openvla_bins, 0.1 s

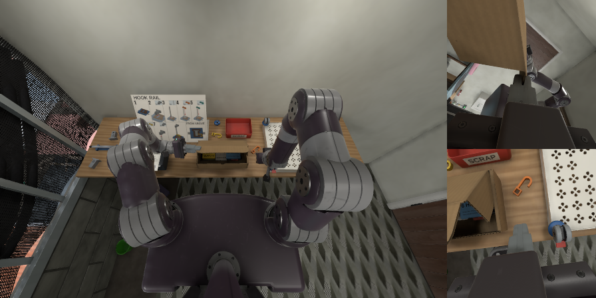R 197 42 826, -1 1 100, 100 -3 1, 0. L -125 2 808, 99 7 -11, 0 -85 -52, 2. Base. Head 0 60. Camera 902, 0 -50 -87

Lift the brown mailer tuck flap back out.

128 128 128 128 128 128 0 129 125 127 116 127 129 0 128 128 128 128 128
